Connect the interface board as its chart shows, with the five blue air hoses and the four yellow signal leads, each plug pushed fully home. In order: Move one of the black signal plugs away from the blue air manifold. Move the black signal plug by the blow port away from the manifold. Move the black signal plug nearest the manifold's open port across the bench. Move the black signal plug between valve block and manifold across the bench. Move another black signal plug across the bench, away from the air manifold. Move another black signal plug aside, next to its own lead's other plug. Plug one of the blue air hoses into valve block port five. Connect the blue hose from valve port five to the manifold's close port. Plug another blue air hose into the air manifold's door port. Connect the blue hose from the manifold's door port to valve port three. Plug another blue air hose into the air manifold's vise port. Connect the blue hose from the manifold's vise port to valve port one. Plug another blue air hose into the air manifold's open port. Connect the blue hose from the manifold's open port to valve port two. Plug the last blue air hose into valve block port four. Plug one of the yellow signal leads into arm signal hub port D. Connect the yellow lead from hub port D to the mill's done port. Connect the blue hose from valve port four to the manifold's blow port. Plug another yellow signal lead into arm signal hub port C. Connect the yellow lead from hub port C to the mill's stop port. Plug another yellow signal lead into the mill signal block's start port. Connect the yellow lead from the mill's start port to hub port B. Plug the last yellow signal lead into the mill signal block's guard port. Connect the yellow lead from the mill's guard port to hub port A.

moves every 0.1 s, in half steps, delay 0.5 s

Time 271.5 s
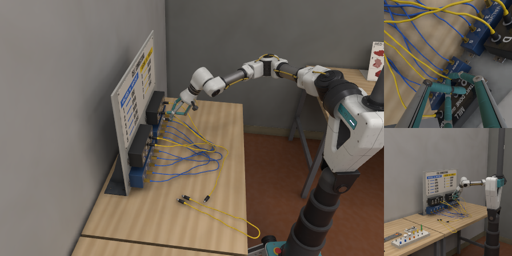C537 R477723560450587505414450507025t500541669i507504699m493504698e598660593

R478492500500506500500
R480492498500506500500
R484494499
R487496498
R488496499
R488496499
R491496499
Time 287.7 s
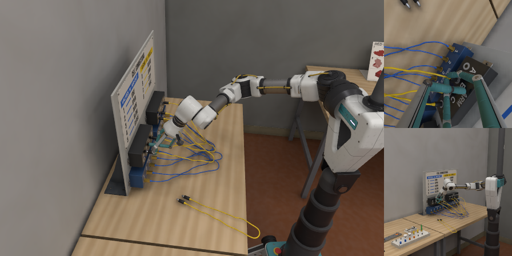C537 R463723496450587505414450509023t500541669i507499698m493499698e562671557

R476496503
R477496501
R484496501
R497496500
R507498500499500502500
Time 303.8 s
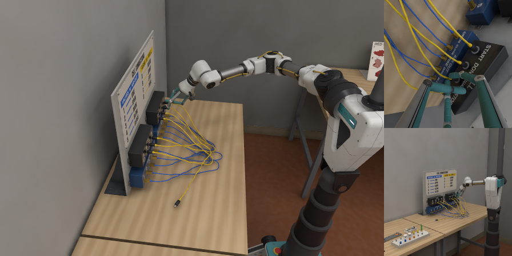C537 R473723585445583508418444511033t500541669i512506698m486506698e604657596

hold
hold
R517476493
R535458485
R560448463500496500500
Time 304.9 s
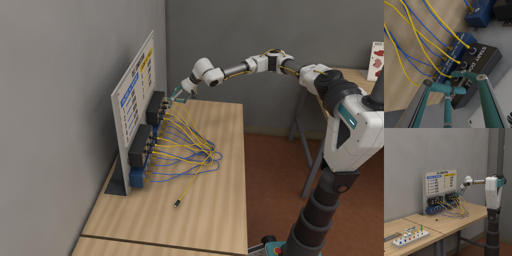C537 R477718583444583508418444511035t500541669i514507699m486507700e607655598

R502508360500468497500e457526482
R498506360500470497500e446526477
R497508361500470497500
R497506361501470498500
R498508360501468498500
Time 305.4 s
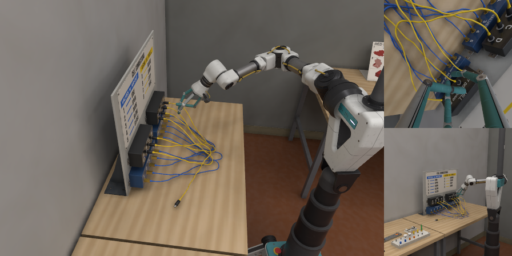C537 R489715562444583502417444501035t500541669i514507699m486507700e612652600

R498508360501468498500
R498508360501468498500
R497508361501470498500
R497508361501470498500
R503516363501468498500e437526447
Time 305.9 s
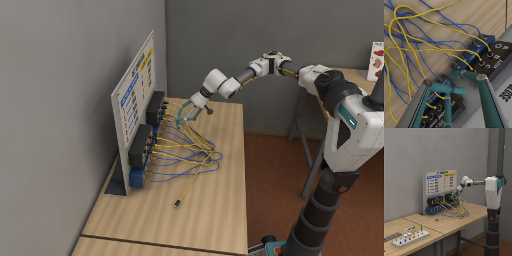C537 R488717534447584490418446484035t500541669i514507699m486507700e601658595

R512524364501466498500
R526538372501460498500
R537550380500458497500
R547560387500456497500
R552564390500456497500
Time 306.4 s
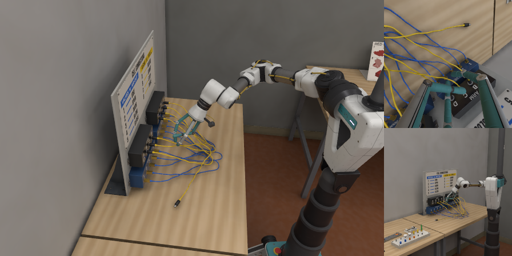C537 R487719506451585480422447466035t500541669i514507699m486507700e587666585

R553566393501454498500
R548568399501456498500
R516564421501464498500
R484556445501476498500
R458544473e477508467
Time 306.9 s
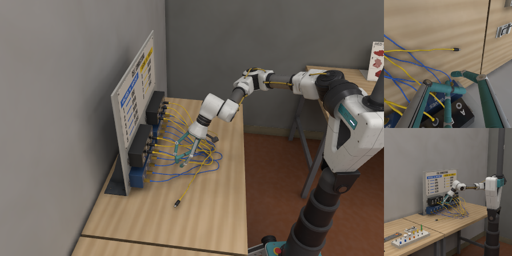C537 R492727480459586469433449446035t500541669i514507699m486507700e578672575

R454530490500494500500
R467516499
R483506500
hold
hold
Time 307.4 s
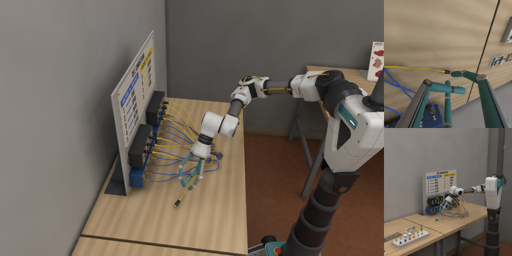C537 R499741462471587460449450430035t500541669i514507699m486507700e572679566

hold
R500518500500496500500
R499540502500490500500
R497560500500486500500
R497564500500486500500
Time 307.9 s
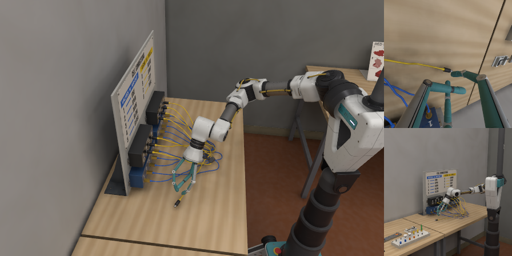C537 R492745461472587459451450428035t500541669i514507699m486507700e570679562

R498558499499490502500
R500546500
R503528500
R503512500500498500500
hold
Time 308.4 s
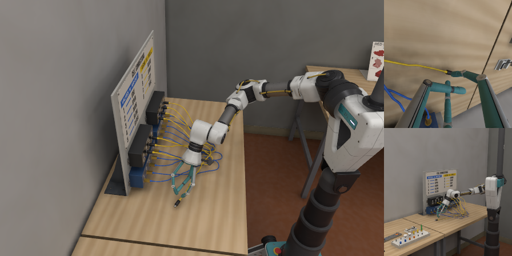C537 R492751461474587458455450426035t500541669i514507699m486507700e570680562

Rm501501500
hold
Rm501501499
hold
Ri489494499m511494498
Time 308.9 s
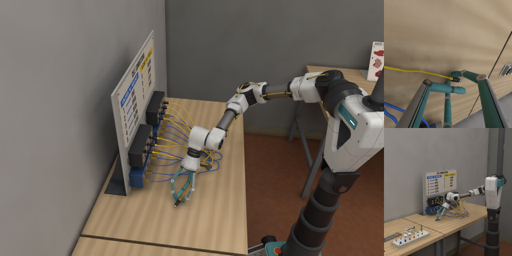C537 R492759461475586456458450425035t500541669i514507699m486507700e571684560

Ri486493497m512492497
Ri481490494
Ri479488491m512493495
Ri477488489m519491492
Ri476490488m524492490
Ri475492488m527495489
Ri473495488m529499488
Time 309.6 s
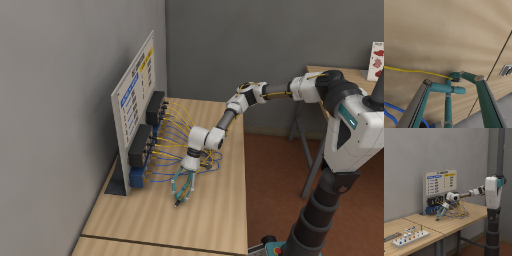C537 R492759461476586456458450425027t500541669i509505699m493504699e571683560

Ri471498488m531502488
Ri470500488m531503488
hold
hold
hold
R496476499500514500500
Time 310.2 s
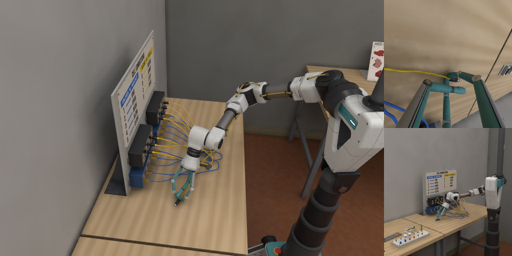C537 R492758461475586456458449425023t500541669i506499698m492499698e571683560

R489454502500528500500
R483430507500542500500
R482422512500548500500
R481424516500550500500
R485432519502550501500e495490504
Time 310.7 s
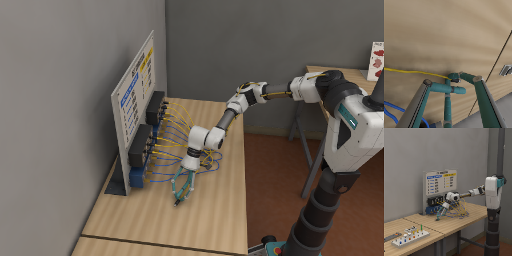C537 R492759461476586456458450425024t500541669i506503698m492503698e571683560

R487440522502550501500e496492502
R490446525502550501500e496494499
R489450526500550500500e495496497
R492450526500550500500
R491452528500550500500
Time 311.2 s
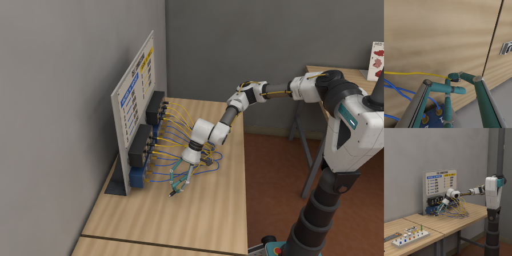C537 R487746464465587465438450440024t500541669i506503698m492504698e571682561

R491452528502550501500
R492452529502550501500
R491452528502550501500
R488454528500552500500
R482456526500550500500
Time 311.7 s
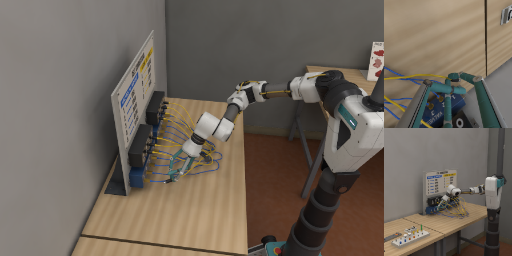C537 R484736471455587479421450464024t500541669i506503698m492504698e569681560

R466464525500542500500
R449472521500530500500e475482473
R437484517
R439494511502508501500
R457498506
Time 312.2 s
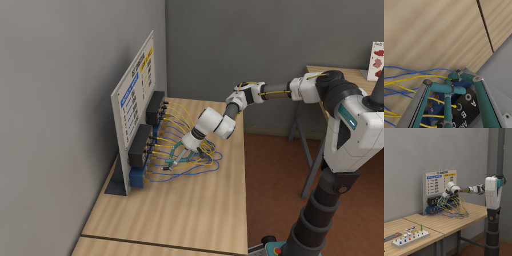C537 R481727478450587496414450493024t500541669i506503698m492504698e567681557

hold
hold
hold
hold
hold
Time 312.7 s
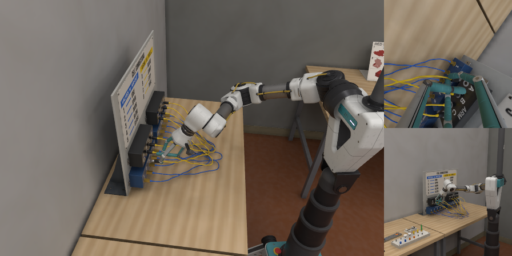C537 R471724482451587504414450508024t500541669i506503698m492504698e562678551

hold
R494496498500504500500
R485496497500508500500
R478494497500510500500
R480494498500510500500
R484496499500508500500
R488496499
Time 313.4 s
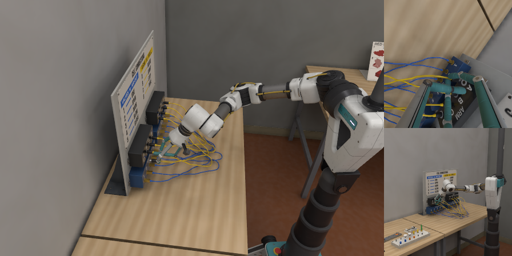C537 R469724483450586505414450508024t500541669i506503698m492504698e561678550

R490498500
R488496499
R490498500
R488496499
R488496499
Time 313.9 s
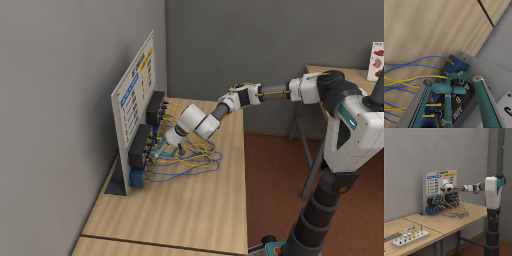C537 R465723483451587507414450513024t500541669i506503698m492504698e559678546

R488494499
hold
hold
hold
R493496500500500510500
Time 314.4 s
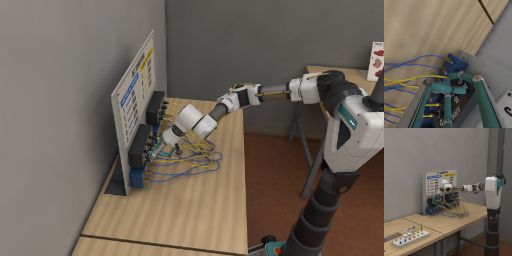C537 R463723483451587508414450514024t500541669i506503698m492504698e558677545

R488498499503500517500
R484498501503500524500
R482496502503500524500
R479496502502500518500
R476494503
